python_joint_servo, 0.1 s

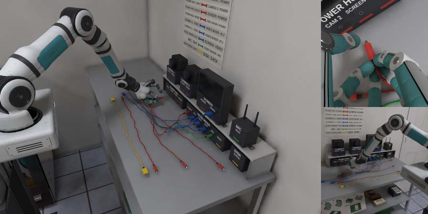R joints -37 59 93 61 -31 143, 696 337 63, 78 1 -63, -62 -8 -78, 30, tips 0 -44 146, 9 -1 146, 6 11 149, -7 11 149, -8 -1 146. Torso joints 790. Base. Camera 245 -773 755, 34 78 -53, 92 -40 0
arm.servo_j([-0.646, 1.022, 1.617, 1.067, -0.549, 2.502])
arm.gripper.move(0.030)
arm.move_thumb(0.000, -0.044, 0.146)
arm.move_index(0.009, -0.001, 0.146)
arm.move_middle(0.006, 0.011, 0.149)
arm.move_ring(-0.007, 0.011, 0.149)
arm.move_little(-0.008, -0.001, 0.146)
torso.move(0.790)
base.move(0.000, 0.000, 0.000)

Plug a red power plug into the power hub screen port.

arm.servo_j([-0.628, 1.132, 1.478, 1.066, -0.594, 2.550])
arm.gripper.move(0.015)
arm.move_thumb(0.000, -0.045, 0.147)
arm.move_index(-0.007, 0.002, 0.136)
arm.move_middle(0.005, 0.007, 0.147)
arm.move_ring(-0.005, 0.006, 0.147)
arm.move_little(0.007, 0.005, 0.135)
